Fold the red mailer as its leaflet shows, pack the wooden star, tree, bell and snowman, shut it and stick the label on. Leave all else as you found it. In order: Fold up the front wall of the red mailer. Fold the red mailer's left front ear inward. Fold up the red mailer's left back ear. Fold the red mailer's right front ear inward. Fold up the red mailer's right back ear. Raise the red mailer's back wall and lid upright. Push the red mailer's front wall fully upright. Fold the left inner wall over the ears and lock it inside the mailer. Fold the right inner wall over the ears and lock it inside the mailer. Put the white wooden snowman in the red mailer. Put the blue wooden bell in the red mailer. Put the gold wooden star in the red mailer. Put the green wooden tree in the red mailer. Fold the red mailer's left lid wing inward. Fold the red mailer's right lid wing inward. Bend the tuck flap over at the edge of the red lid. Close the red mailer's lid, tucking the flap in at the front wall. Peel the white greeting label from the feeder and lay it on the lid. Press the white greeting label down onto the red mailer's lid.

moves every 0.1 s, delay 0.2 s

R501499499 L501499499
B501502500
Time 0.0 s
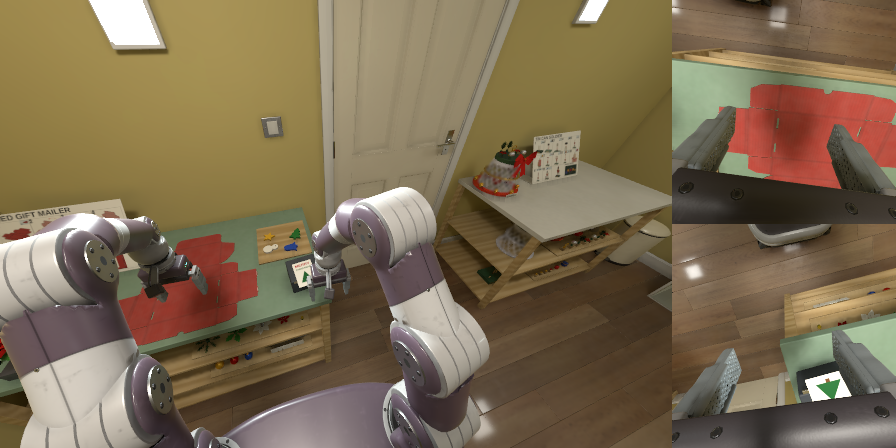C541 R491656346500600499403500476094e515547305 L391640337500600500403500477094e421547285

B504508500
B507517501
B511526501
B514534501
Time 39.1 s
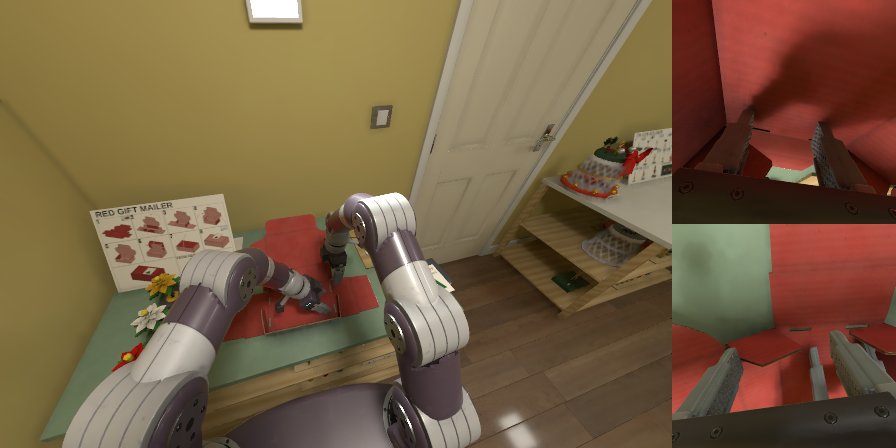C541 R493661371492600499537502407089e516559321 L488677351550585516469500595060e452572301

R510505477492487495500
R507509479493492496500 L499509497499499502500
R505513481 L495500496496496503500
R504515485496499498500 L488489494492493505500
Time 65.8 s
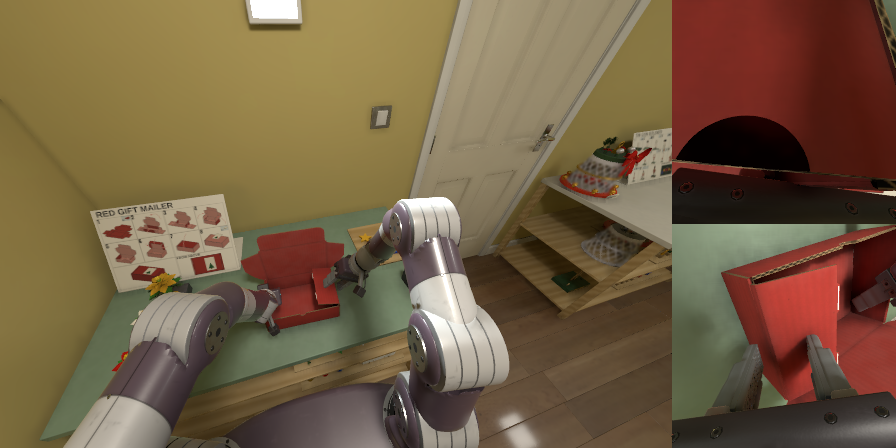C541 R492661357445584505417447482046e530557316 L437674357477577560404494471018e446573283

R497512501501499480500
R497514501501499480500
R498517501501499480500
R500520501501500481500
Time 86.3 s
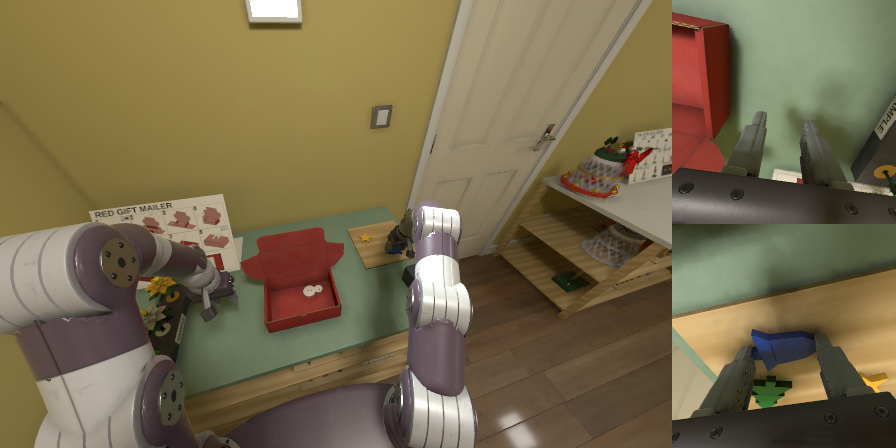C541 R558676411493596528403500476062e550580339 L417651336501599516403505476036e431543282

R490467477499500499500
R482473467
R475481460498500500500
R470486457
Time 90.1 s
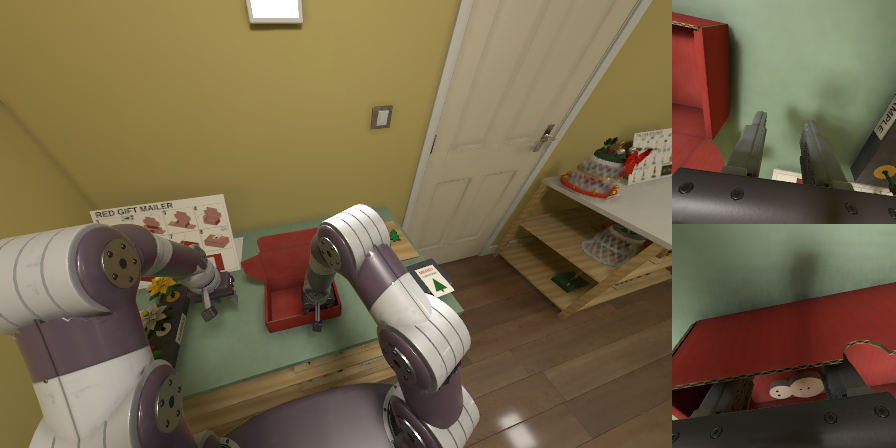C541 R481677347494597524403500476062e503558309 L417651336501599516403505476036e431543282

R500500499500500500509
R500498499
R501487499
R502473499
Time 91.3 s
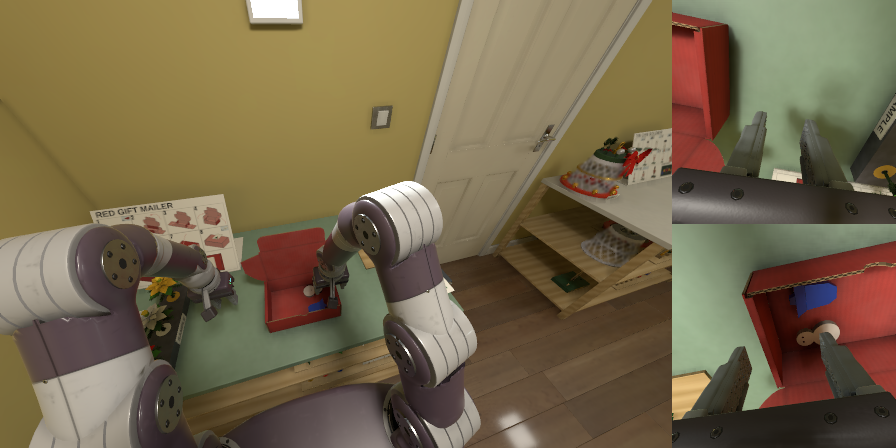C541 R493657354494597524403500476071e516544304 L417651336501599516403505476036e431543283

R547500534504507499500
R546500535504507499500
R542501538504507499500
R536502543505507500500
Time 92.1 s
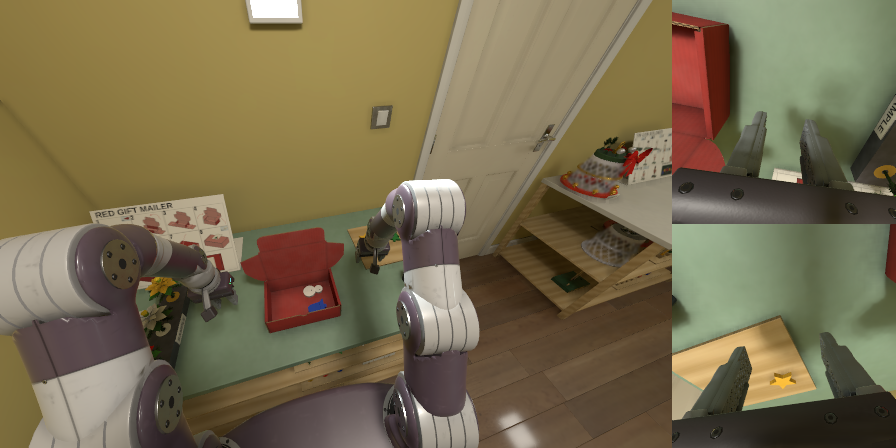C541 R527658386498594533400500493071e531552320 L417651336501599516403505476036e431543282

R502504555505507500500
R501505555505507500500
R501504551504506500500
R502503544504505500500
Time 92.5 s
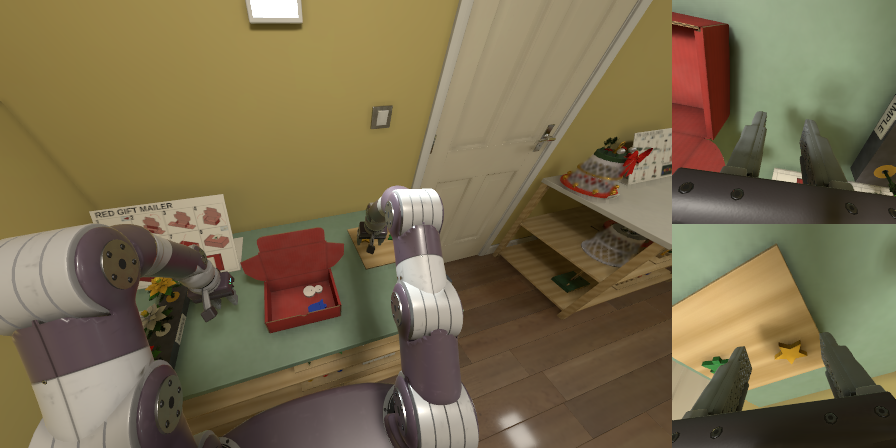C541 R529660408501593537400500503071e532564332 L417651336501599516403505476036e431543282

R502502528503504500500
R501500511
hold
hold
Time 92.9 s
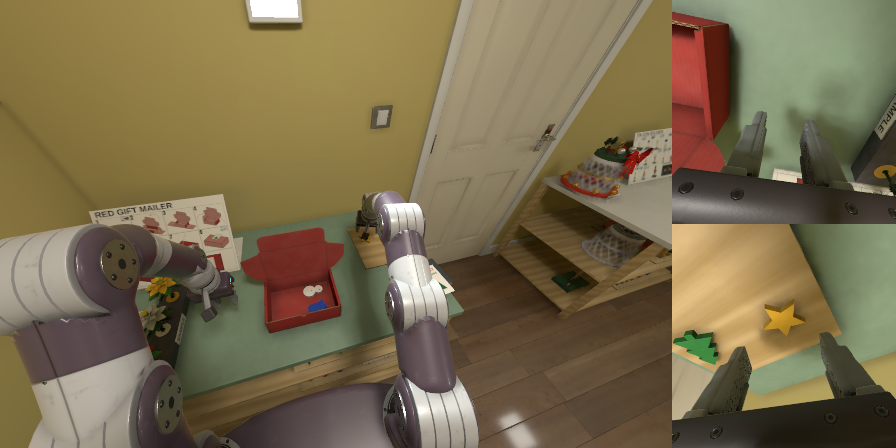C541 R530662426504592540400500510071e531578340 L417651336501599516403505476036e431543282

hold
hold
R500510505501500500514
R500521510
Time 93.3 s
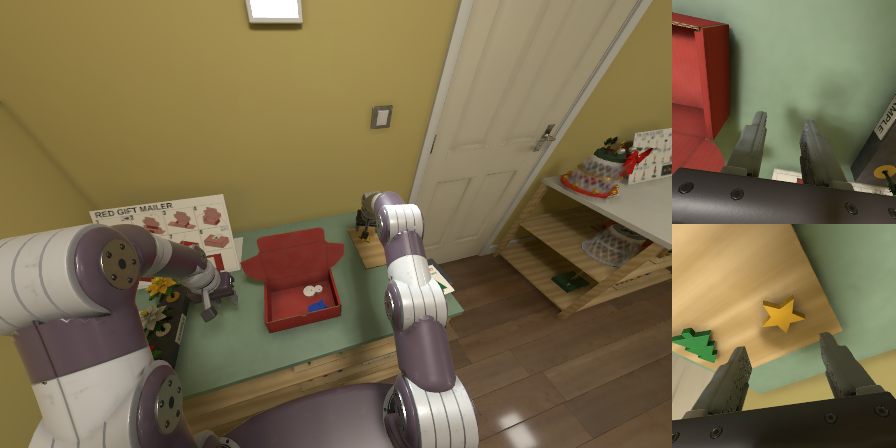C541 R530662427504591541401500510071e531579341 L417651336501599516403505476036e431543282

R500527510
R500525508
R500520504
R500514501
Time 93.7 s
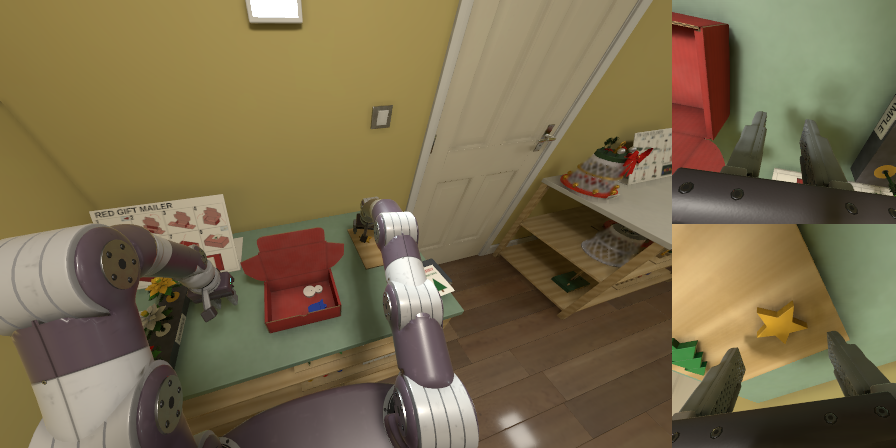C541 R530671431504591541401500510085e531586344 L417651336501599516403505476036e431543282

R500507499
hold
hold
hold
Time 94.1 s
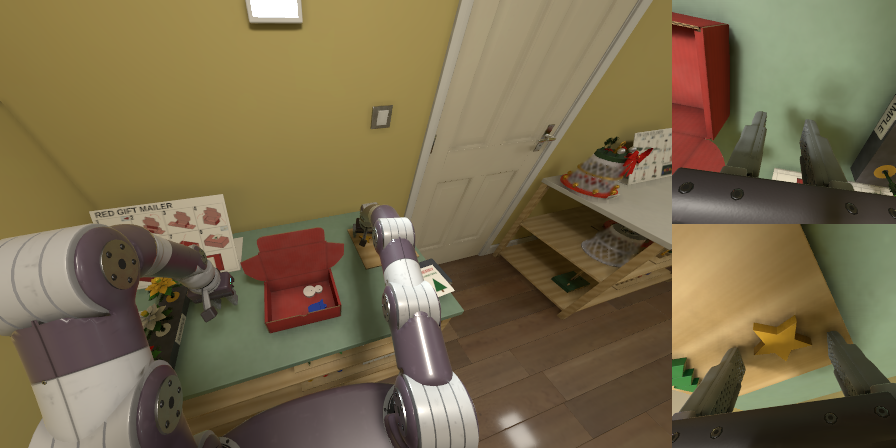C541 R530676431504591541401500510085e531592345 L417651336501599516403505476036e431543282

hold
hold
R500498499
hold
R500498499
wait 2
R500499499500500500460
R500499499500500500460
R500499499500500500476
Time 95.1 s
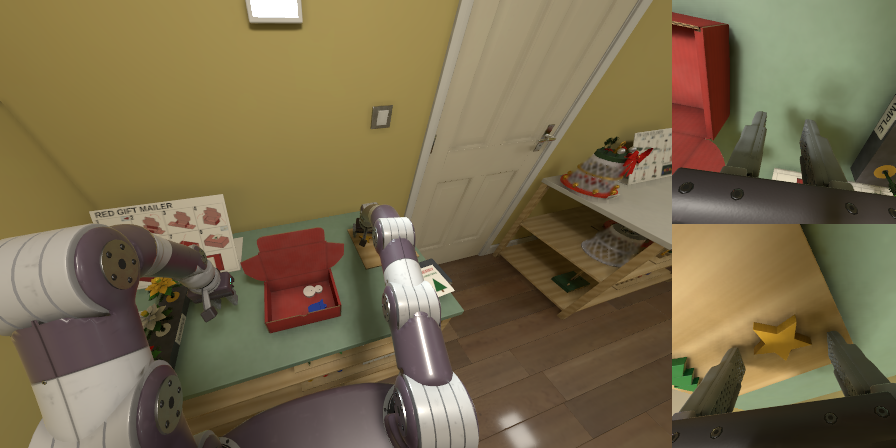C541 R530676431504591541401500510082e531592345 L417651336501599516403505476036e431543282

hold
R500491497499499500500
R500477494499498500500
R500468484499496500500
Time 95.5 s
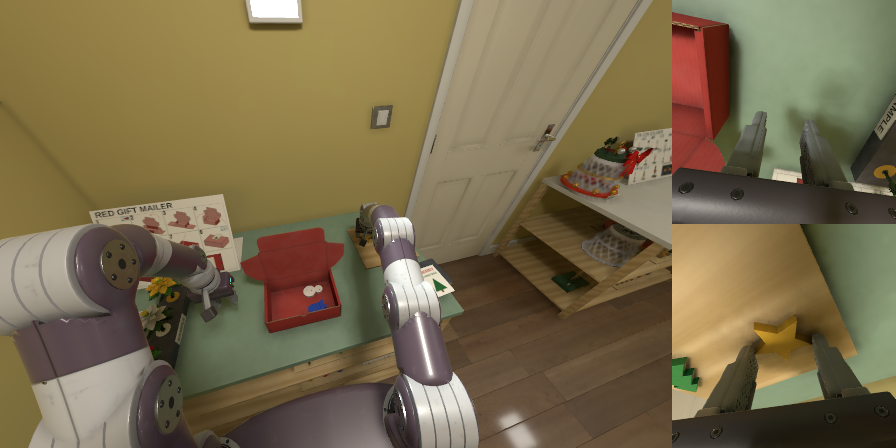C541 R530676431504591541401500510057e531592345 L417651336501599516403505476036e431543282

R499468469498495500500
R499474457497495500500
R500482448496495499500
R501488444496495499500
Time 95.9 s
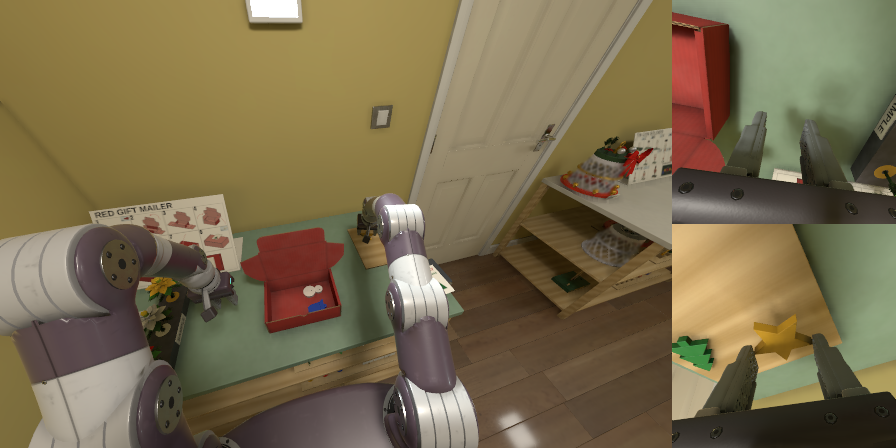C541 R529664423502592540400500505057e531579341 L417651336501599515403505476036e431543282

R501490443496495500500
R499490443496495500500
R497490443496495500500
R491491444496494500500
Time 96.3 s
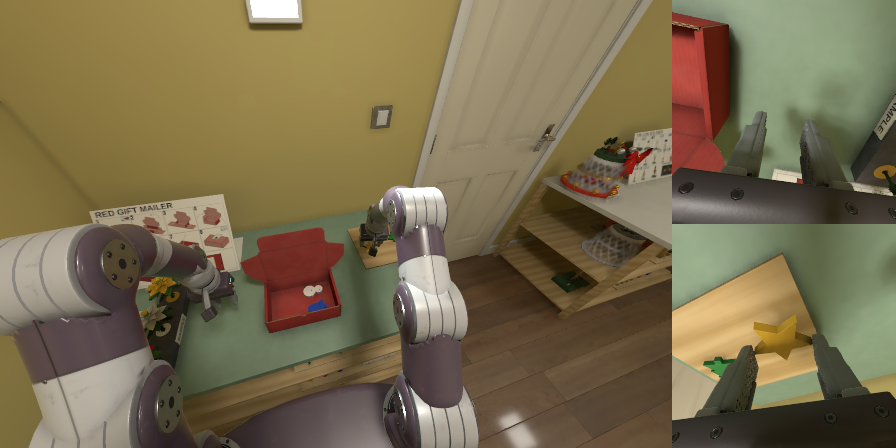C541 R530659400500593536400501497057e532560328 L417651336501599515403505476036e431543282

R482492446495494500500
R472494451495494500500
R462496457495493500500
R456498461496493500500
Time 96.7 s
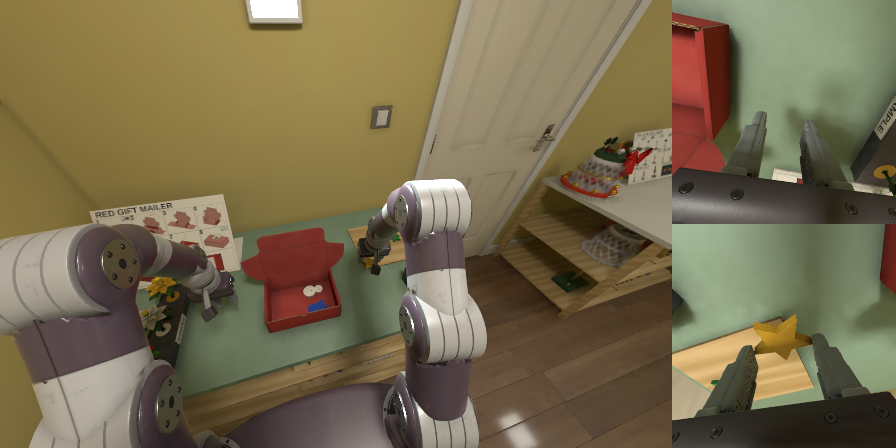C541 R524655378497595532401501489057e531549315 L417651336501599515403505476036e431543282

R454498463496493500500
R453498465496494500500
R451499468496495501500
R449500472497496501500
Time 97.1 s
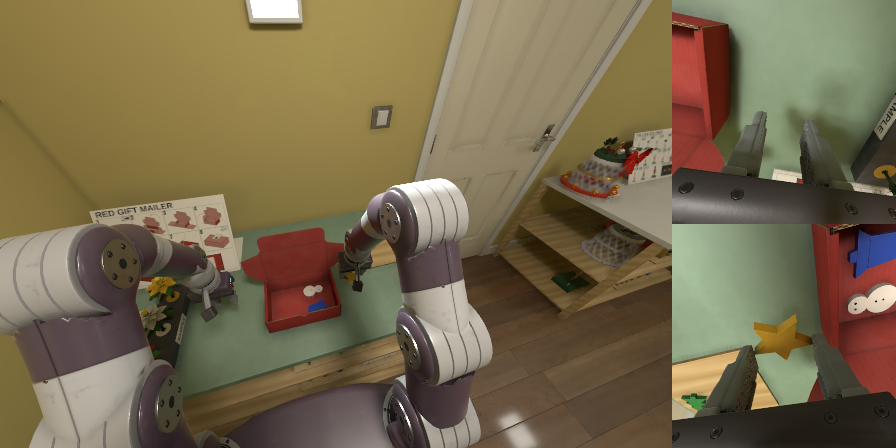C541 R507654362496596526402501480057e524544306 L417651336501599515403505476036e431543282

R448501475
R447501477
R447501478
R447501479
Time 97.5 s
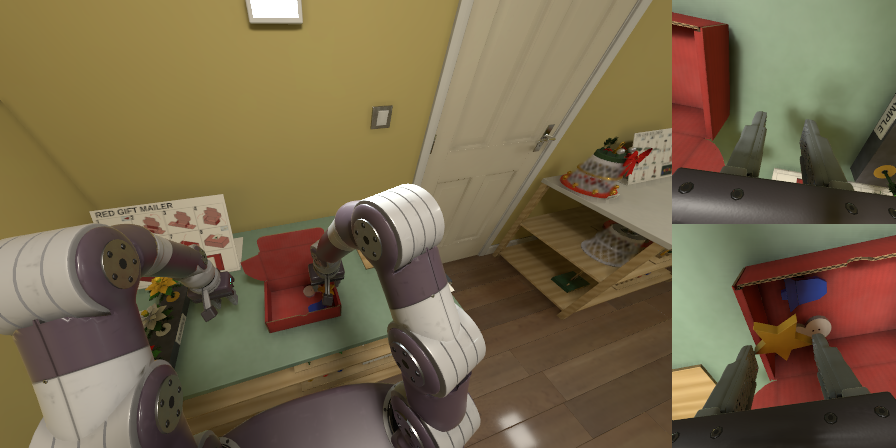C541 R486654351495597523403501476057e515544301 L417651336501599516403505476036e431543282

R447503479
R456513482
R471528489e470517509 Le500501500
R485539496
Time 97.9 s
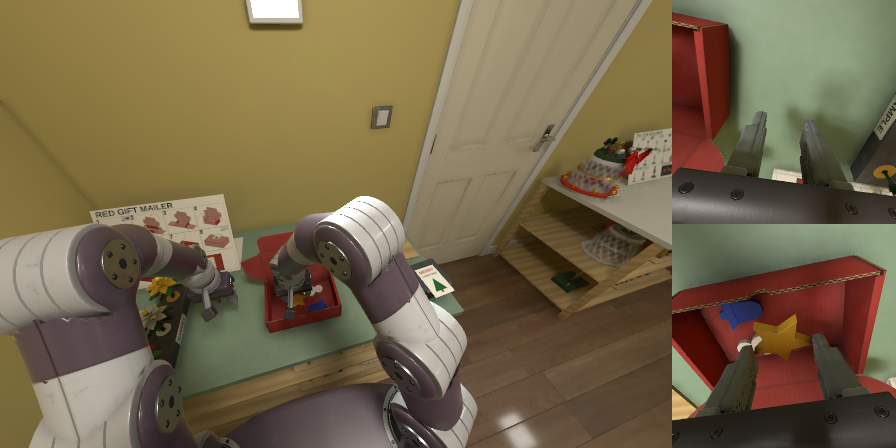C541 R462656342495597523403501476057e501549298 L417651336501599516403505476036e431543282

R494542499
R498536500
R500526499
R500515499
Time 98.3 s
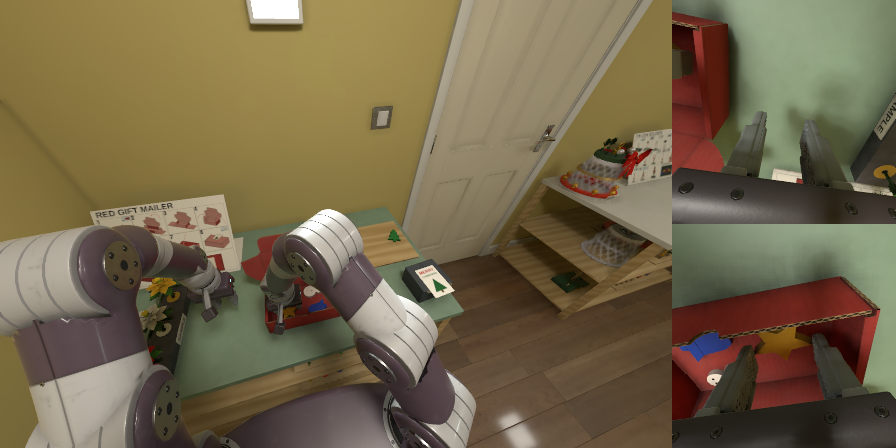C541 R458671341495597523403501475057e492556303 L417652336501599516403505476036e432544282

hold
hold
hold
R501500500
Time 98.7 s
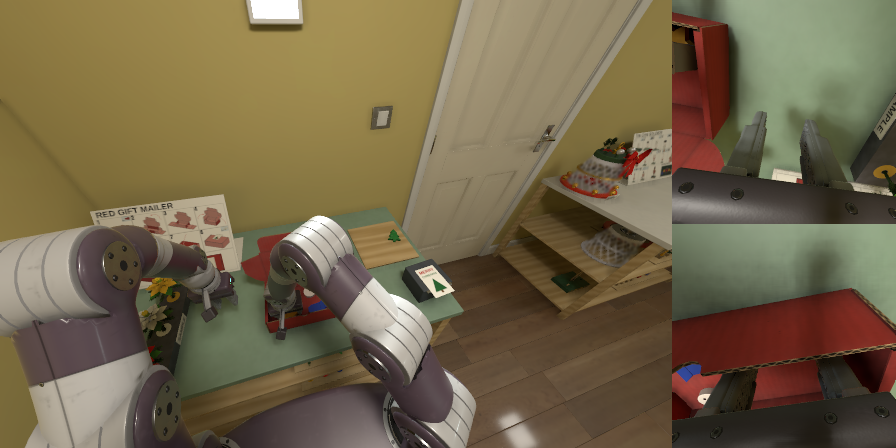C541 R458677342494597523403500475057e489561306 L417652336501599516403505476036e432544282

R501500500500500500510
R501499499500500500509
hold
hold
R501497500
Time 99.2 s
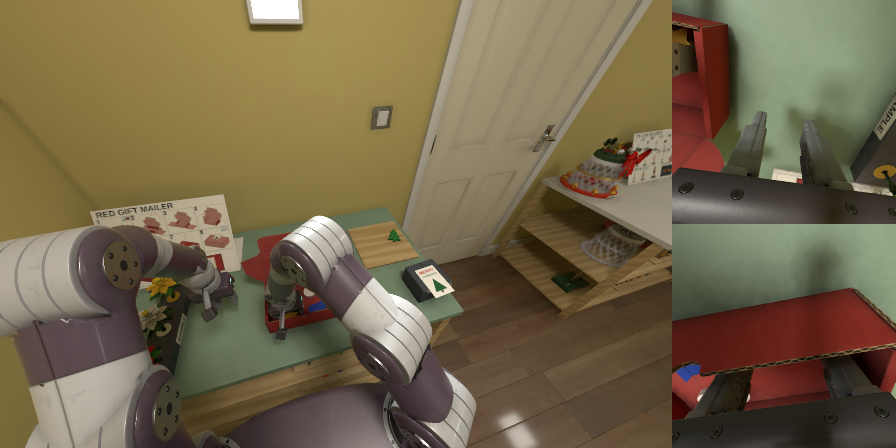C541 R458677342494597523403500475066e489561306 L417652336501599516403505476036e432544282

R501484500
R501469499
R505458499
R511454501
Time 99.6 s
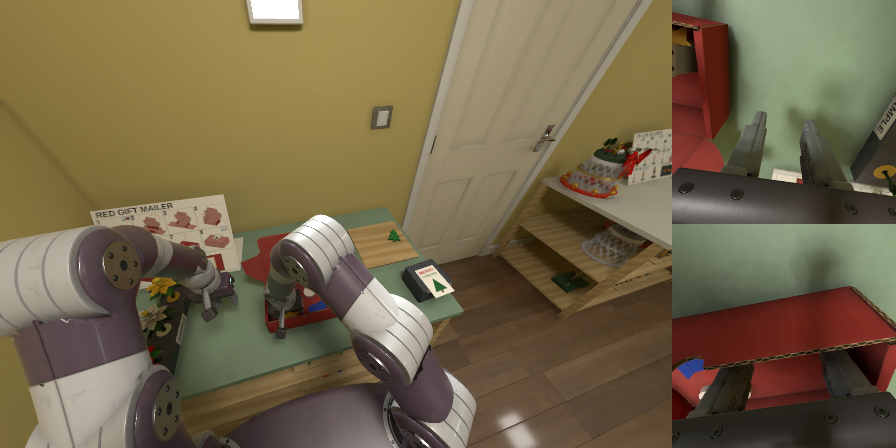C541 R458674342494597523403500475066e490559305 L417652336501599516403505476036e432544282

R527466508
R542483515500500500500
R551494519
R553498519
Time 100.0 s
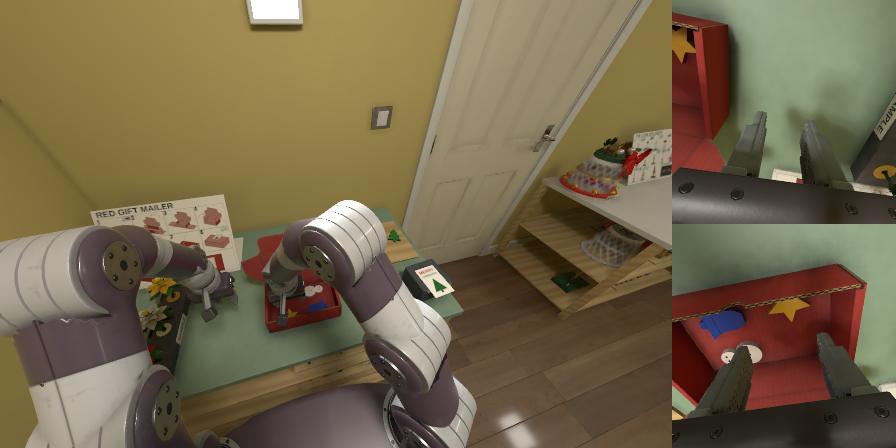C541 R463658343494597523403500475066e500549300 L417652336501599516403505476036e432544282

R553498519
R553499519
R553499521501501499500
R553500523501502499500
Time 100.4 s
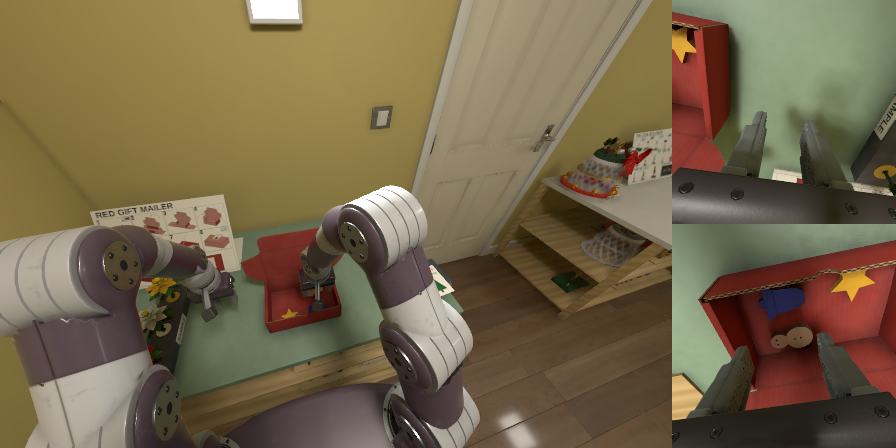C541 R484656351493597523403499475066e512545302 L417652336501599516403505476036e431544282

R552500525502504499500
R551500527503505499500
R550501527503505499500
R550501527502505499500
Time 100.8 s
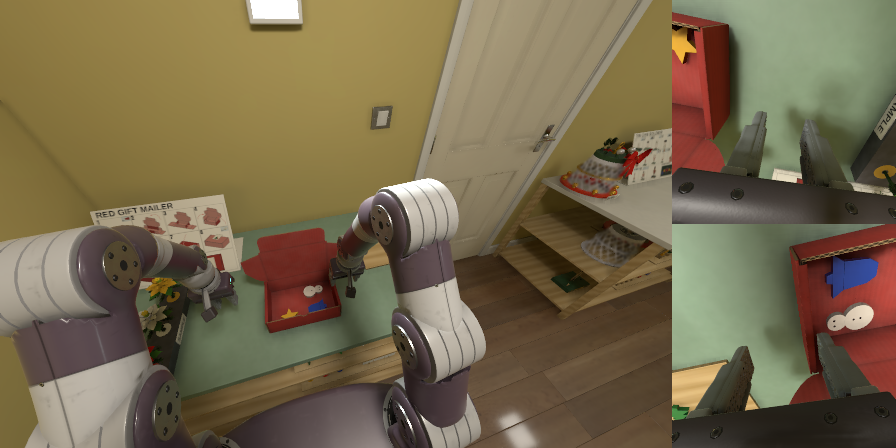C541 R508656362494597525402499478066e525545308 L417652336501599516403505476036e431544282

R550501528503505499500
R550501529503505499500
R548502531503506499500
R545502534503506499500
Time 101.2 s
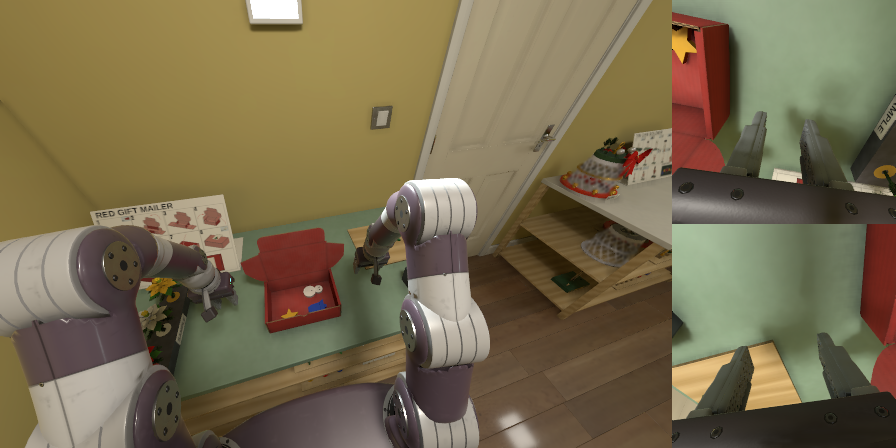C541 R525657372495596528401499484066e532547313 L417651336501599516403505476036e431544282

R540503539504507499500
R535504544504507500500
R529505547504507500500
R525506549504507499500
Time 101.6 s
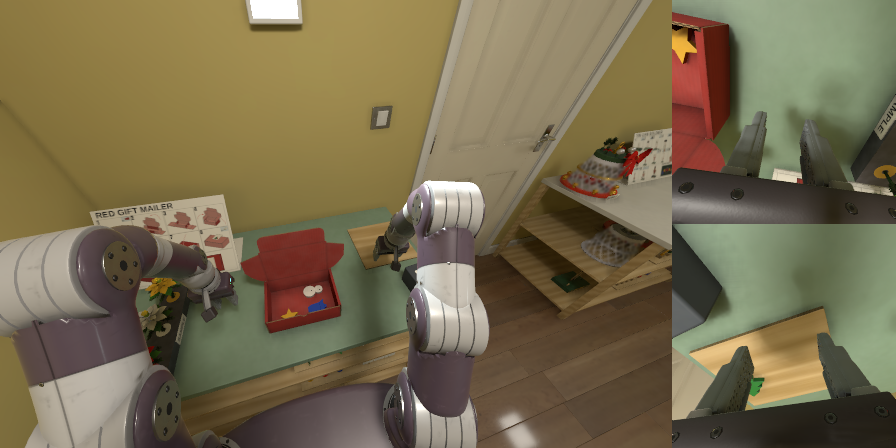C541 R543658387498595532400500492066e540553320 L417651336501599516403505476036e431544282

R524506550505507499500
R523506549505507500500
R521505545504507500500
R518504537504506500500
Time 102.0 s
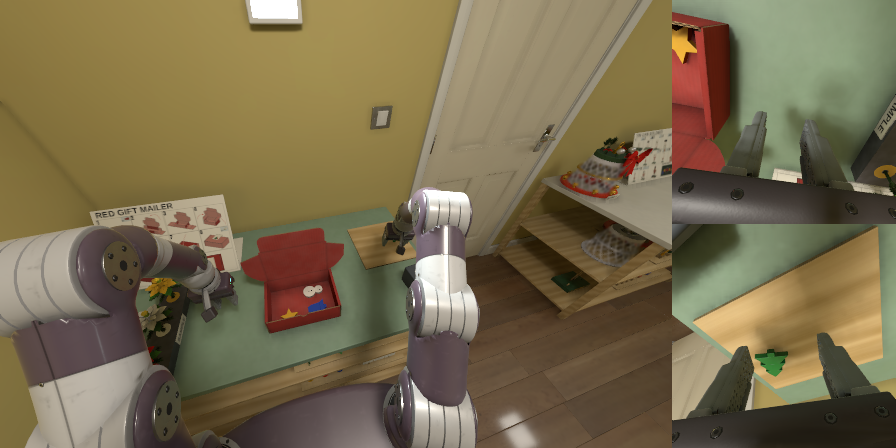C541 R554661408501593536400500502066e545565331 L417651336501599516403505476036e431544282

R510502522
hold
hold
R500499499
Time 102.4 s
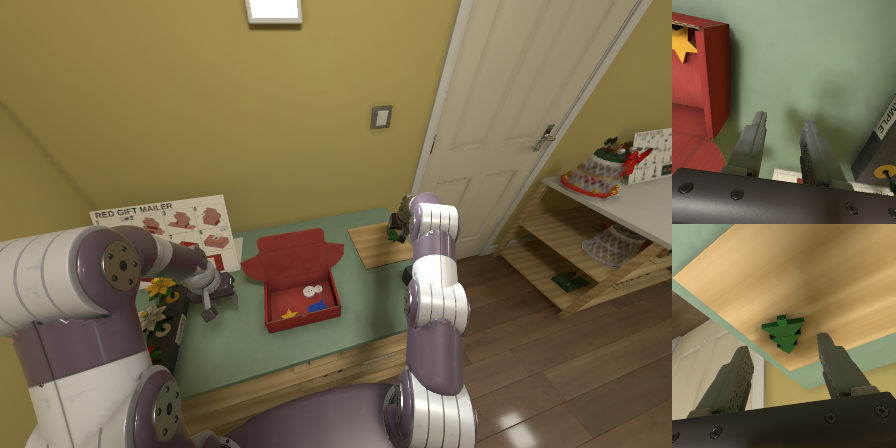C541 R561663423503592540400499510066e548577339 L417651336501599516403505476036e431543281

R500501500500501500518e499507500 Le501505497
R501510505500502499500
R500519509500503499500
R500523510
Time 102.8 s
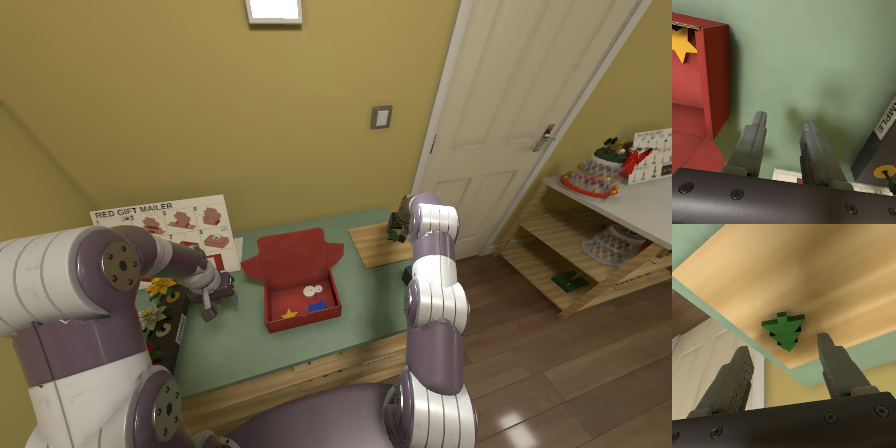C541 R561662423503591540401499510068e548578339 L417651336501599516403505476036e431543281

R500524508501502500500
R500519504
R500514501
R500507499
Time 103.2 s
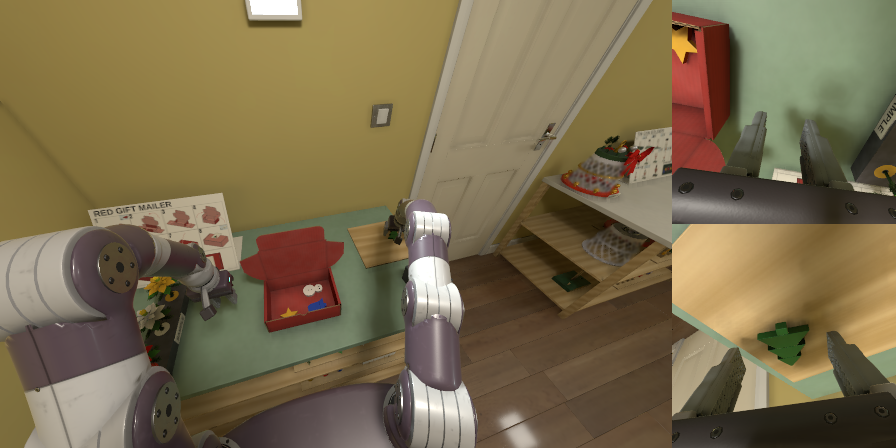C541 R562670427506591540401500514084e548586343 L417650336501599516403505476036e431543280

hold
hold
hold
R499499499500500500460
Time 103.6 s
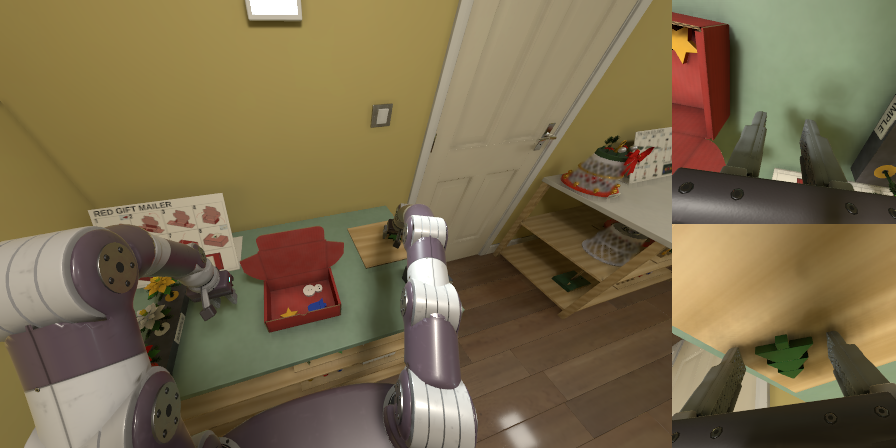C541 R562675428506591541401500514084e548589344 L417650336501599516403505476036e431543281

R499499499500500500460
R500499499500500500460
hold
hold
hold
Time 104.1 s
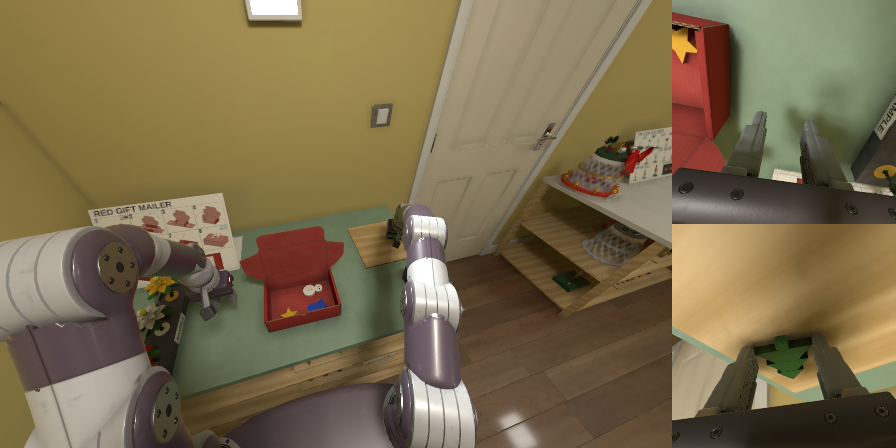C541 R562675428506591541401500514056e548589344 L417650336501599516403505476036e431543281

R499491497
R498478494499501500500
R496468486498502500500
R492467474497502500500
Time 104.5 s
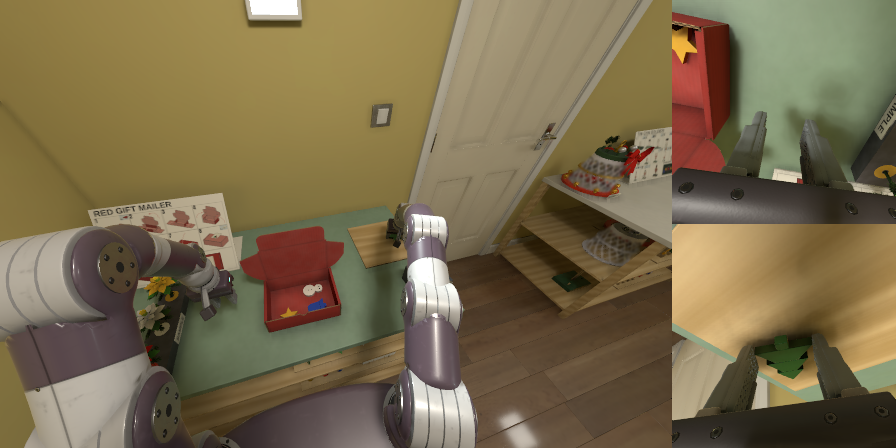C541 R561671427506591540401500515056e548586342 L417650336501599515403505476036e431543280

R487473464497502500500
R483480456497502501500
R481486451497502501500
R480488449496502501500
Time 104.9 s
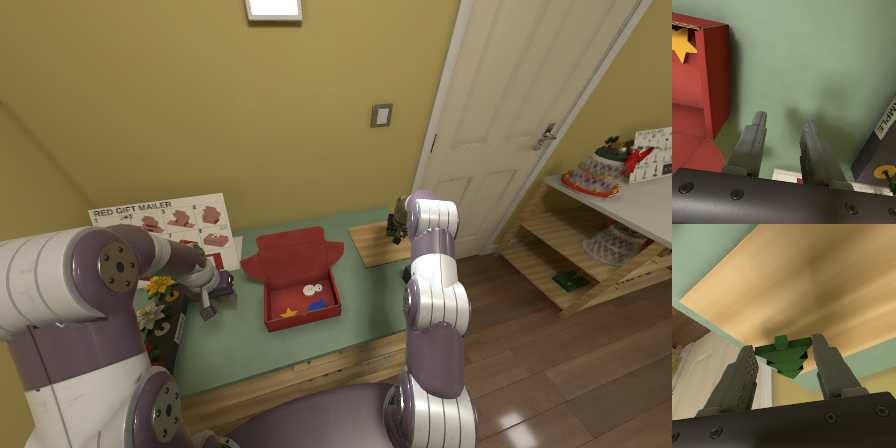C541 R558661416507592538401501517056e545573337 L417650336501599515403505476036e431543281

R479488449496502501500
R477488451496502501500
R474490453496502501500
R469492455496502501500
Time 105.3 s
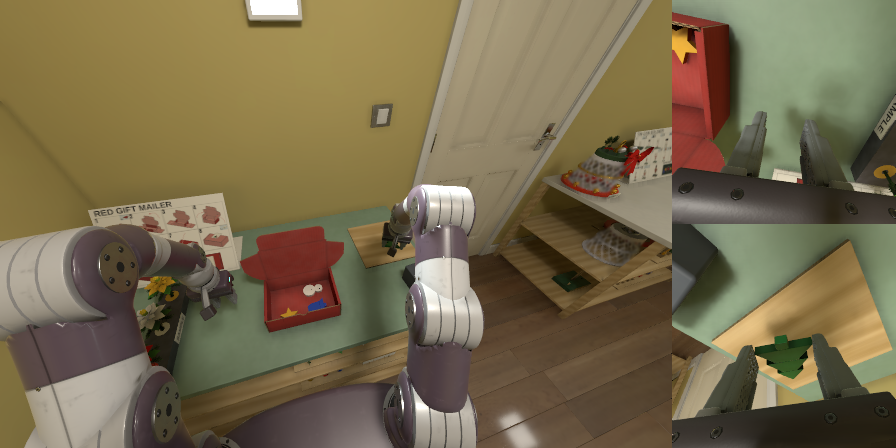C541 R549655395507594534402500520056e541557325 L417650336501599515403505476036e431543281

R463494460
R458496465497501501500
R455497469496502501500
R454499470496502501500
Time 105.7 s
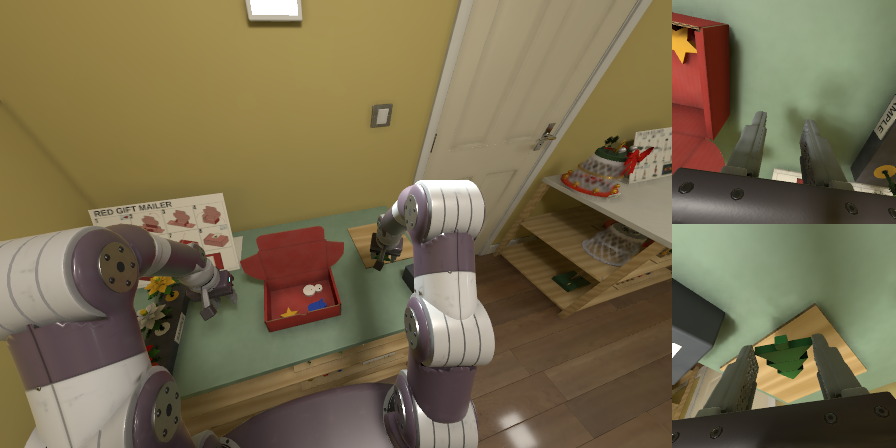C541 R536652378507595531403500523056e534548313 L417650336501599515403505476036e431543281

R453499471497502501500
R452499471
R452499472497501502500
R452499474497501502500
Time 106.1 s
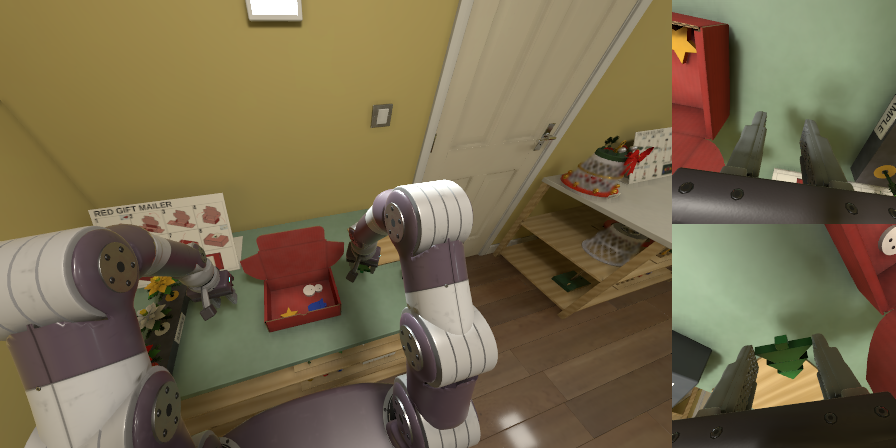C541 R516652366508596527403501526056e526545306 L417650336501599515403505476036e432543281

R450500478
R448501482498501501500
R447501486
R447501489
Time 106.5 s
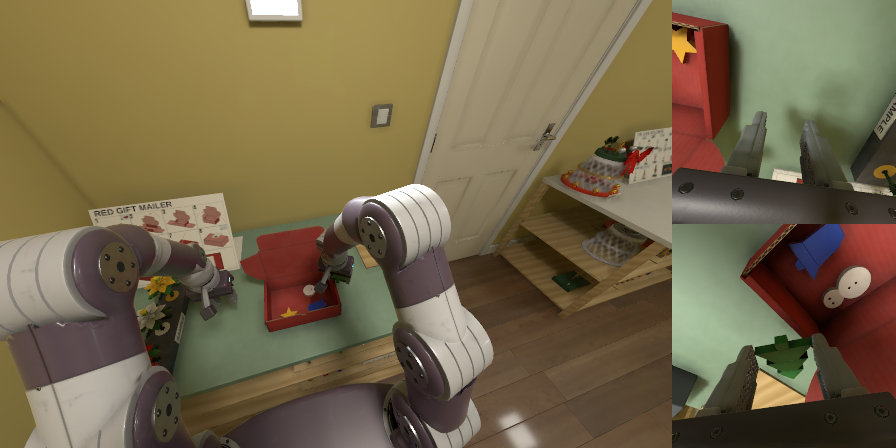C541 R496651357508597524404501527056e517544302 L417650336501599516403505476036e432543281

R447501491
R446501491
R449506492
R456515493
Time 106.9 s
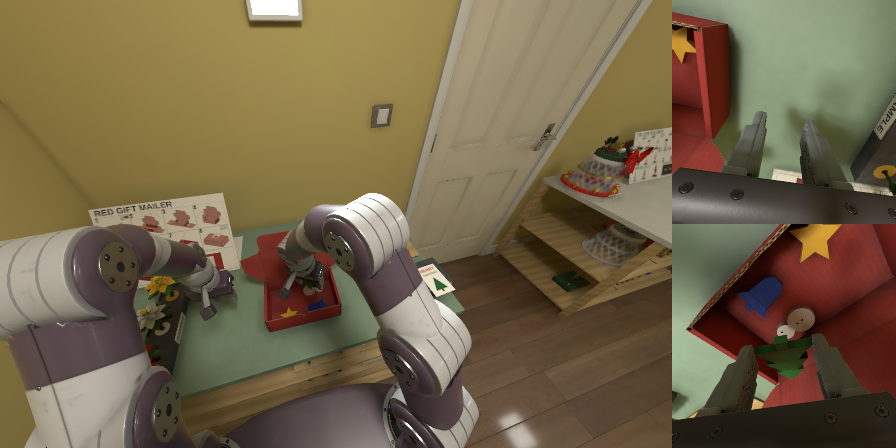C541 R474652353508597523404501528056e506548302 L417650336501599516403505476036e432543281

R469527496
R485537500
R496539501
R500533501
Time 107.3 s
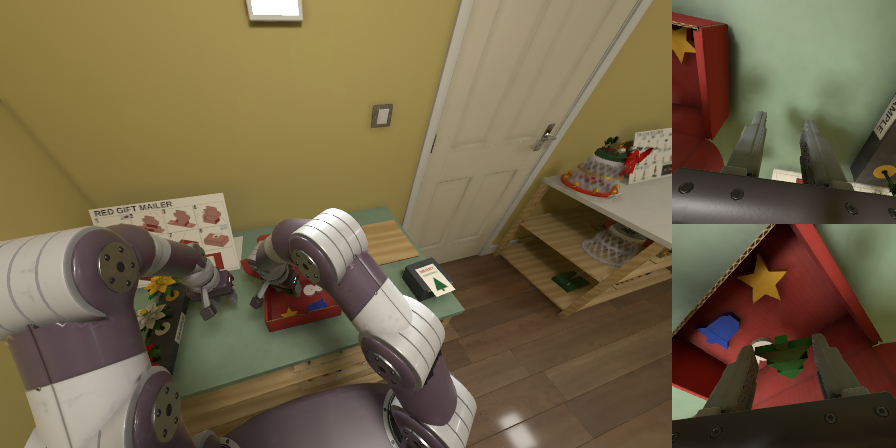C541 R458660351508597523404502528056e494556304 L417650336501599516403505476036e432543281

R500526500
R500520500
R501513499
hold
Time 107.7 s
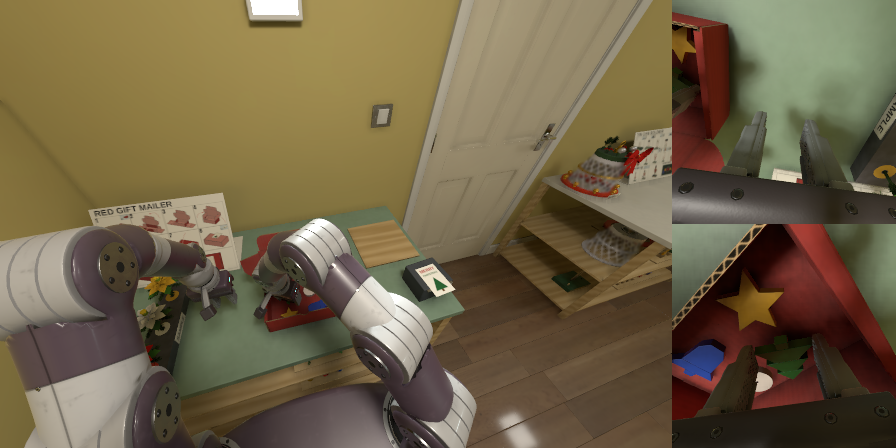C541 R458673351508597523404501528056e489564308 L417650336501599516403505476036e432543281

hold
hold
hold
hold
R501499500
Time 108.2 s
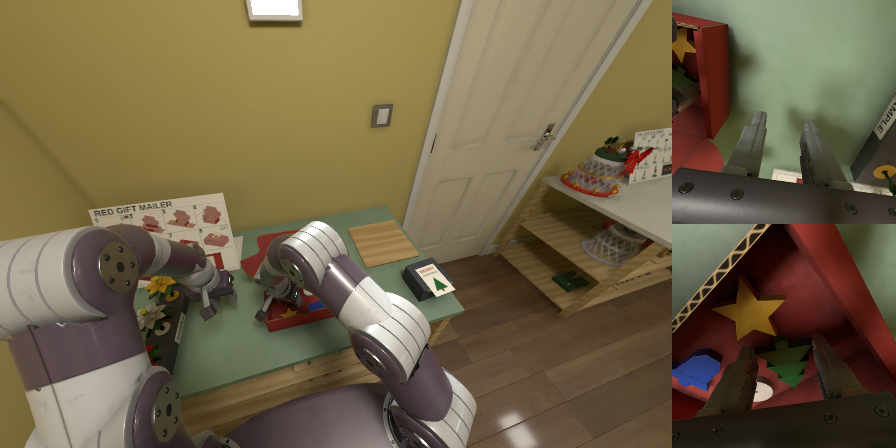C541 R458676351507597523404501528056e488566309 L417650336501599516403505476036e432543281

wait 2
R501499500500500500510 L501499499500500500488
R501499499500500500509
hold
R501500499
R501497500
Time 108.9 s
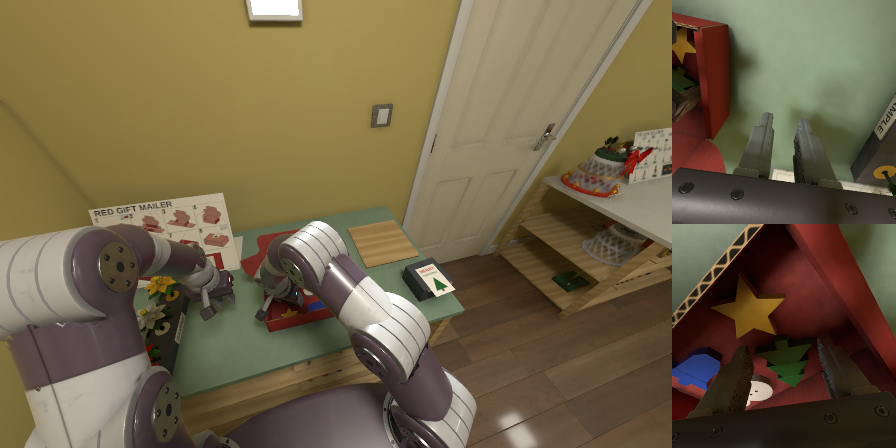C541 R458676351507597523404501528065e488566309 L417650336501599516403505476024e432543281

R501484500
R502468499500498501500
R503456498500493501500
R508453498499487500500
